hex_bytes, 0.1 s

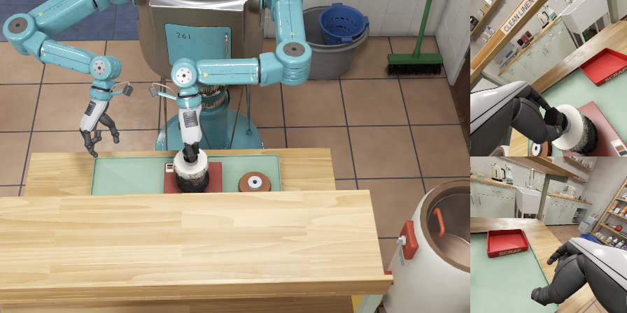R -352 1434 1028, 29 91 -31, -74 0 -68, 37, tips 15 11 124, 15 83 125, 6 44 74. L -107 1379 975, -1 100 0, -24 -1 97, 20, tips 15 -22 124, 14 -71 125, 7 -43 65. Base. Camera 1572, 1 82 57, 100 -1 0

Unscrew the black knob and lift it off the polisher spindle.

8008008008008008009BD8008008008008008008008008007F98077FF7FE804572F097F488E8277E676782680080080F800800800
